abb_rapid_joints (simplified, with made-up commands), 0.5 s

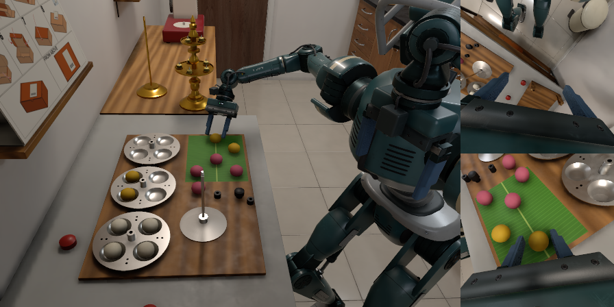R joints 102 116 -117 94 -53 62 -83, 294 -537 43, 48 47 -74, 70 -71 0, 52. L joints 154 42 -110 108 141 -101 63, 308 170 391, 0 0 -100, 0 100 0, 110. Torso joints 319. Base. Camera 740 453 729, -37 -72 -58, -90 44 3
T_ROB_R: MoveAbsJ [101.9,116.5,-116.8,93.6,-52.6,62.1,-82.6], v10, fine, tool0;
T_ROB_R: g_MoveTo 51.7;
T_ROB_L: MoveAbsJ [153.6,42.3,-109.8,108.4,140.8,-100.7,62.7], v10, fine, tool0;
T_ROB_L: g_MoveTo 110.0;
Set_torso [319.3];
Set_base [0.0,0.0,0.0];

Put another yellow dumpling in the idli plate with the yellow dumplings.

T_ROB_R: MoveAbsJ [102.2,116.0,-118.1,92.7,-51.8,61.7,-83.5], v20, fine, tool0;
T_ROB_R: g_MoveTo 34.7;
Set_base [-0.1,0.0,0.0];
